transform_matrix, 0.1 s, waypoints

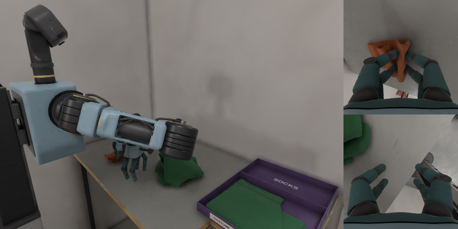R 289 -140 116, 0 1 -100, -91 -42 0, 59, tips 19 -38 131, 19 37 131, -19 37 131, -19 -37 131. L 391 187 35, 7 41 -91, -16 -90 -41, 6, tips 18 12 129, 19 -9 129, -19 -12 130, -19 12 129. Base. Camera -105 -785 574, 66 70 -27, 72 -69 -3
right matrix: 0.419 -0.908 0.001 0.289 -0.908 -0.419 0.005 -0.140 -0.004 -0.003 -1.000 0.116; gripper: 0.059; thumb: 0.019 -0.038 0.131; index: 0.019 0.037 0.131; middle: -0.019 0.037 0.131; ring: -0.019 -0.037 0.131
left matrix: 0.985 -0.158 0.066 0.391 -0.171 -0.898 0.406 0.187 -0.005 -0.412 -0.911 0.035; gripper: 0.006; thumb: 0.018 0.012 0.129; index: 0.019 -0.009 0.129; middle: -0.019 -0.012 0.130; ring: -0.019 0.012 0.129
base: 0.000 0.000 0.000

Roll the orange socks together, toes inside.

right matrix: 0.432 -0.902 -0.001 0.288 -0.902 -0.432 -0.002 -0.139 0.002 0.002 -1.000 0.116; thumb: 0.019 -0.037 0.131
left matrix: 0.987 -0.153 0.049 0.389 -0.160 -0.931 0.328 0.170 -0.004 -0.332 -0.943 0.037; gripper: 0.000; thumb: 0.018 0.002 0.125; index: 0.019 0.007 0.121; middle: -0.019 0.007 0.121; ring: -0.019 -0.007 0.121
